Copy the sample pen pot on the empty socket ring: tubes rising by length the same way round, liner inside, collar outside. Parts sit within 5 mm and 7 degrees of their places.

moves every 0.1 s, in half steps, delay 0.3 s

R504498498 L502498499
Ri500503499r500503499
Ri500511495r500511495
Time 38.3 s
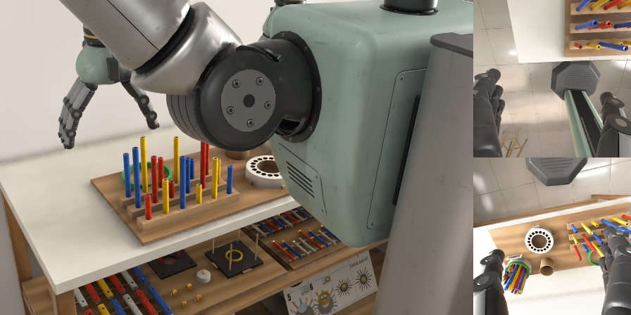C527 R529578492501600500410501456126t500425645i523574647m500574647r477574647e601490501 L451587448501600500589499546126t500576645i523426647m500426647r477426647e436487378

R502500499i500517491r500517491
Ri500521487r500521487
Ri500517489r500517489
Ri500512492r500512492
Ri500507494r500507494
Ri500504496r500504496
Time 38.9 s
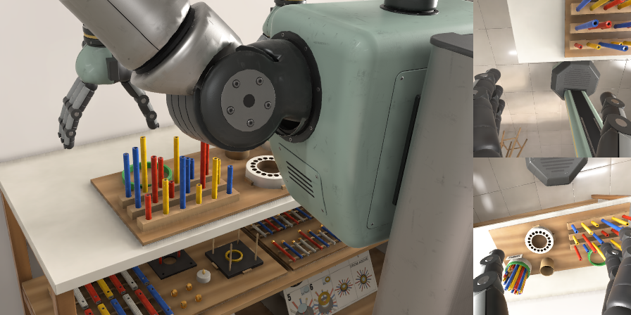C527 R529578492501600500410501456126t500425645i523592637m500574647r477592637e601490501 L451587448501600500589499546126t500576645i523426647m500426647r477426647e436487378

L504498498
R504492498 L504492498
R504478498e500482500 L504478498e502482504
R501462497e498466501 L502462499e500464504
R501452497e498456501 L502452499e502456504
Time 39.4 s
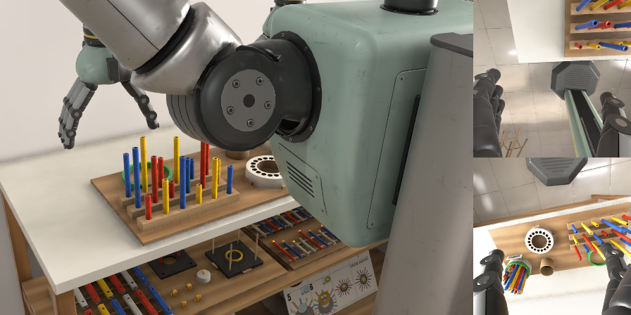C527 R529578492501600500410501456126t500424645i523602629m500574647r477602629e601490501 L451587448501600500589499546126t500576645i523426647m500426647r477426647e436487378

R504452498e499458498 L503452497e501456502
R504460498e498460501 L503458497e500460504
R502474499e496468506 L504472498e496464510
R502488499
hold
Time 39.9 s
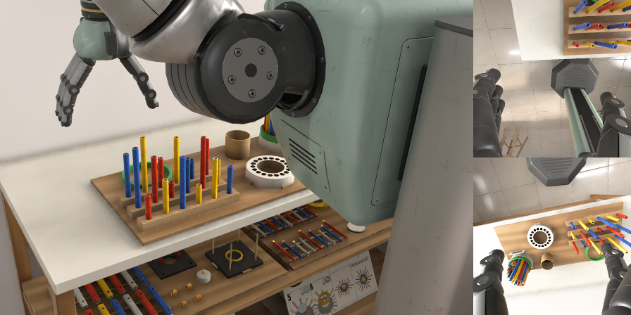C527 R529566492501600500410501456126t500424645i523603629m500574647r477603629e601479501 L451575448501600500589499546126t500576645i523426647m500426647r477426647e437476377

hold
hold
hold
B500500502
B499497509
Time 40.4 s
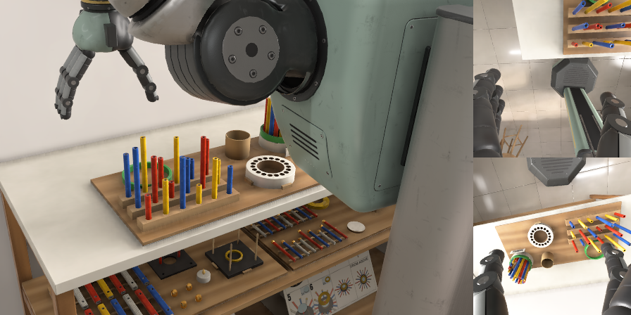C527 R529565492501600500410501456126t500424645i523603629m500574647r477603629e601477501 L451574448501600500589499546126t500576645i523426647m500426647r477426647e436473378

B498493522
B497489537
B497486549
B496483559
B496481566
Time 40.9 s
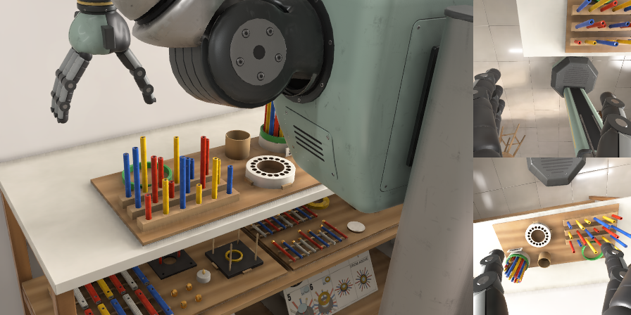C527 R525565490501600500413501450126t500424645i523603629m500574647r477603629e597477504 L450574442501600500586499551126t500576645i523426647m500426647r477426647e440473371

B495480572
B495480572
L502498499 B495480572
B496480568
B496483560
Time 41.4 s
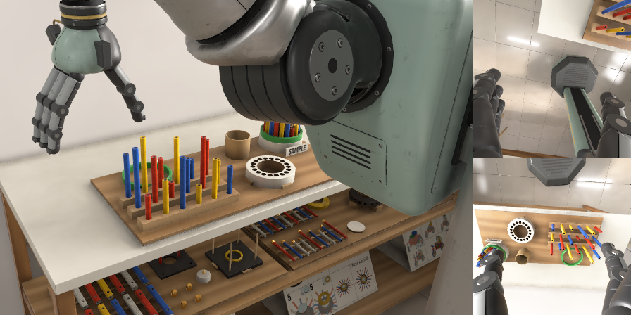C527 R513565483501600500427501432126t500424645i523603629m500574647r477603629e582477512 L452574419501600500572499569126t500576645i523426647m500426647r477426647e455473350

B497486551
B497489540
B498492526
B499497512
hold
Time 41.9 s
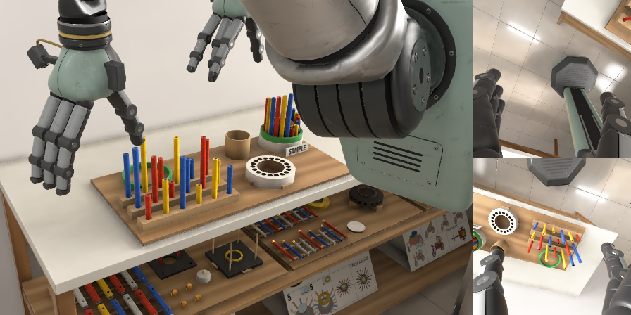C527 R503565473501600500444501417126t500424645i523603629m500574647r477603629e562477517 L458574396500600501554499584126t500576645i523426647m500426647r477426647e478473329

hold
hold
hold
hold
R494498511500488500500
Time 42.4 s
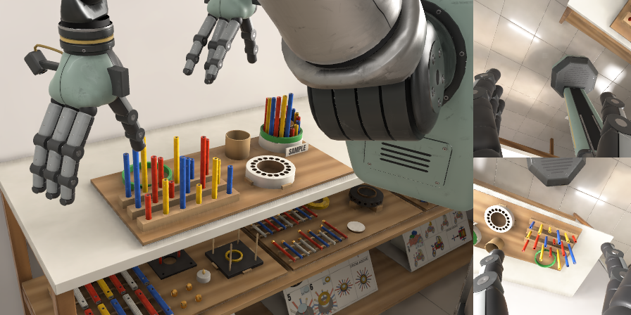C527 R502565471501600500447501415126t500424645i523603629m500574647r477603629e558477517 L459574393501600501551499586126t500576645i523426647m500426647r477426647e484473326

R481502523500472500500
R472522531500454500500
R462542539501436502500
R453560549501420502500e471520499
R447570556501410502500e466522496
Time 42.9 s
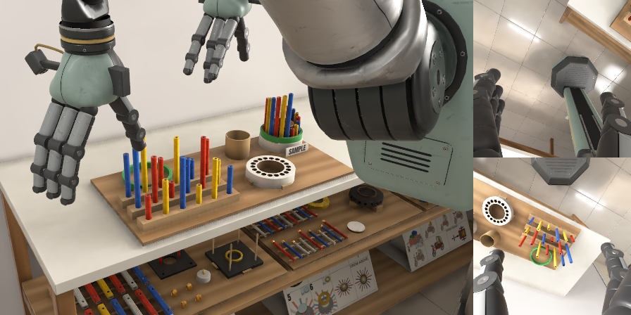C527 R499566474501600500460501408126t500424645i523603629m500574647r477603629e558477517 L459574393500600501551499586126t500576645i523426647m500426647r477426647e484473325

R445572557501406502500e462526496
R445574557501406502500e458530493
R445574557499404503500e456536492
R445574557499404503500e454550499
R445574557501406502500e451562502
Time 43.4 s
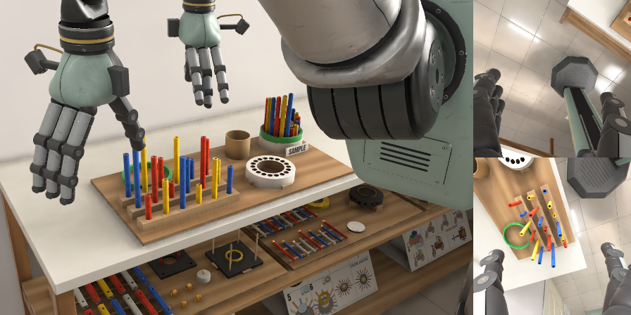C527 R485584488501600500538500407126t500424645i523603629m500574647r477603629e550483517 L459574393500600500552499586126t500576645i523426647m500426647r477426647e484473326

R445574557501406502500e452566498
R445574557499406503500e452568494
R445574555501408502500e453576491
R446576554502410504500e454590493
R454576547500420504500e459592491
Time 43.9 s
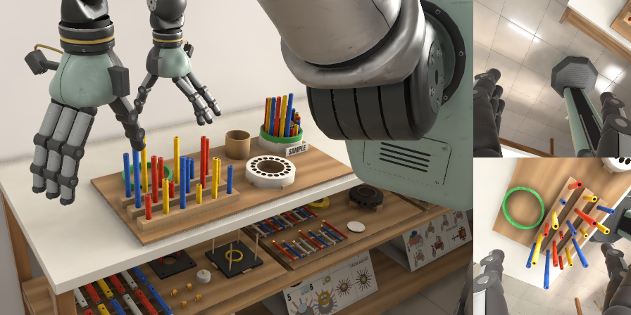C527 R468607506501600499598499480126t500424645i523603629m500574647r477603629e535500515 L459574393501600500552499586126t500576645i523426647m500426647r477426647e484473325

R467576535501442502500e464590485
R480568521501466502500e472580483
R493552509501486502500e485562495
R499534503501496502500e491544495
R503516501e495526498
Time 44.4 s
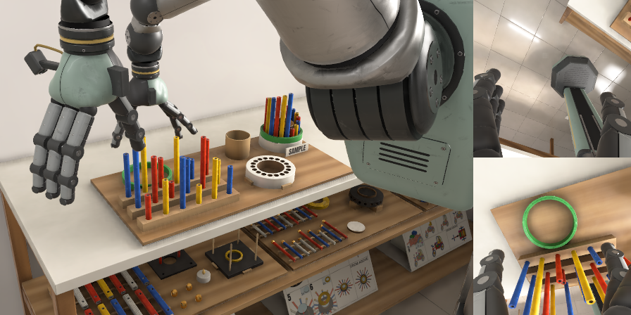C527 R457626517501600500591499541126t500424645i523603629m500574647r477603629e526519513 L459574393501600500552499586126t500576645i523426647m500426647r477426647e484473325

hold
R503498501
hold
R502500499
R502512499
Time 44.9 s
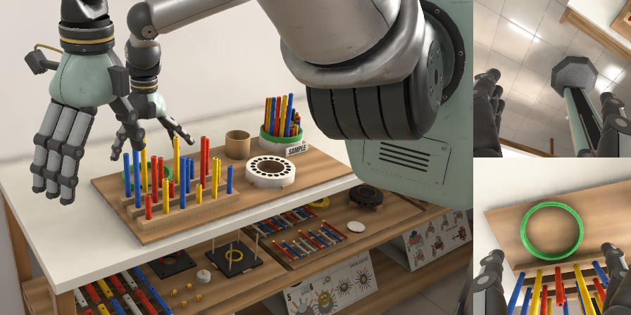C527 R456632518501600500590499544126t500424645i523603629m500574647r477603629e524529512 L459574393501600501552499586126t500576645i523426647m500426647r477426647e484473325

R503528501
R503542501
R503548501
R503546501e494548485
R502538499e494544485
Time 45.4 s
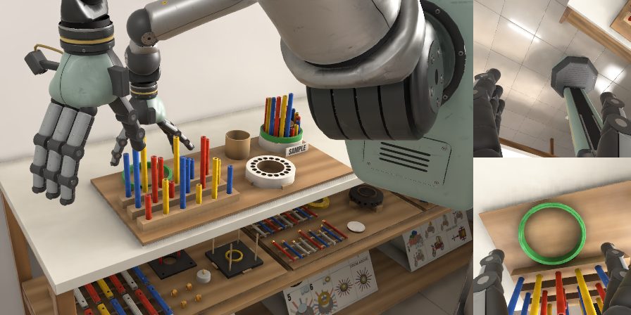C527 R455637518501600500590499544126t500424645i523603629m500574647r477603629e523531511 L459574393501600501552499586126t500576645i523426647m500426647r477426647e484473325

R504526500
R504516500
R504506500
hold
hold
